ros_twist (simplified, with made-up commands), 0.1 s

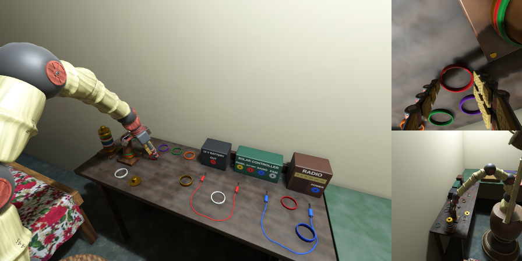R 564 369 27, 34 -4 -94, 12 99 0, 58. Camera 197 -313 630, 60 60 -53, 70 -71 -1

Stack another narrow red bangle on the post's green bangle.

twist: {linear: {x: 0.001, y: 0.002, z: 0.038}, angular: {x: 0.00, y: 0.00, z: 0.00}}
gripper: {position: 0.055}
